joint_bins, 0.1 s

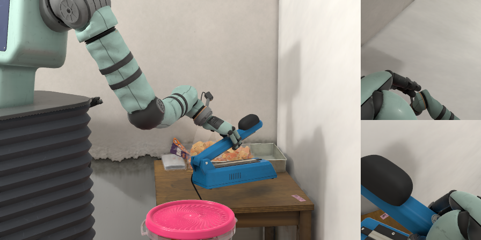R joints 27 19 -20 82 120 108 -78, 548 -329 164, 56 -11 -82, -19 -98 0, 2, tips 12 32 102, 16 50 102, 3 42 103. L joints 23 44 -57 80 -19 79 89, 339 106 264, -45 -88 17, -85 36 -38, 81, tips 13 10 103, 18 -89 104, 3 -89 105. Torso joints 209. Camera -807 -1321 597, 73 65 -21, 66 -75 -2

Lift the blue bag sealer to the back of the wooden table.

129 131 131 124 142 108 127 1 128 128 128 128 128 128 128 128 128 128 128 128 128 128 128 128 255 128 128 128 128 128 128 128 128 128 128
